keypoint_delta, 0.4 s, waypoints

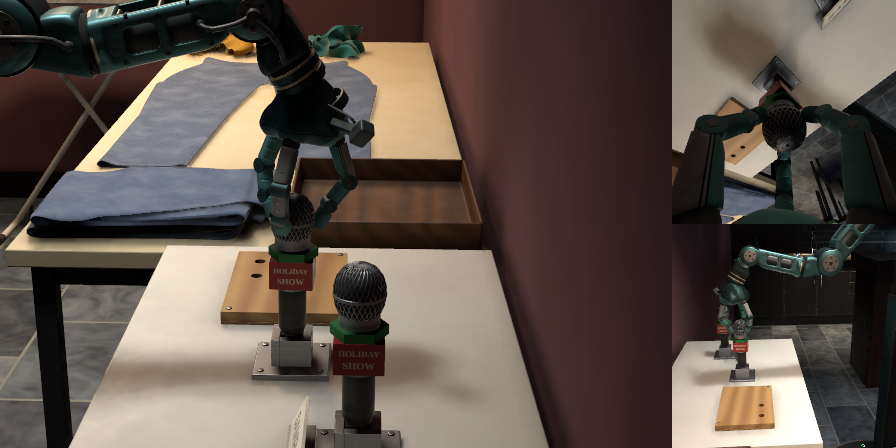R -47 416 1212, -12 99 -3, -96 -13 -24, 46, tips 0 -31 152, 27 16 152, -26 15 152. Base. Camera 605, 0 33 94, 100 -1 0

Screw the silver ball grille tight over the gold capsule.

R498500506496500516511498461t500497500i503502500m497502500 B500500500
